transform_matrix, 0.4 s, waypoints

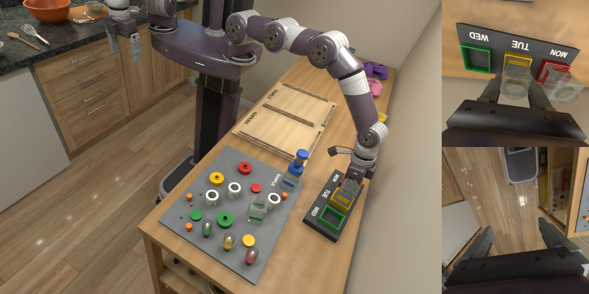R 326 -126 1196, 0 0 -100, 0 100 0, 94. L 215 742 968, 2 16 -99, -99 11 0, 54. Base. Camera 940 590 1641, -65 -31 -69, -52 85 10
right matrix: -1.000 0.000 -0.002 0.326 0.000 1.000 -0.001 -0.126 0.002 -0.001 -1.000 1.196; gripper: 0.094
left matrix: -0.112 -0.993 0.022 0.215 -0.981 0.114 0.158 0.742 -0.159 -0.004 -0.987 0.968; gripper: 0.054
base: 0.000 0.000 0.000

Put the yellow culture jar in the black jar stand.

right matrix: -1.000 0.000 -0.003 0.326 0.000 1.000 -0.001 -0.127 0.003 -0.001 -1.000 1.196
left matrix: -0.111 -0.994 0.022 0.215 -0.982 0.113 0.153 0.742 -0.155 -0.004 -0.988 0.966; gripper: 0.048
